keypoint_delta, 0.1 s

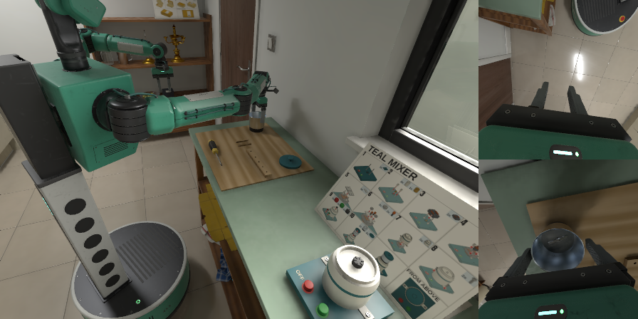R 118 556 1237, -1 100 0, 36 0 -93, 109. L -414 457 1353, -1 100 0, -94 0 -35, 40. Base. Camera 647, 1 57 82, 100 -3 0

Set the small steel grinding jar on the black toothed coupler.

R500500500498500505502500496 L500500500 B500500500
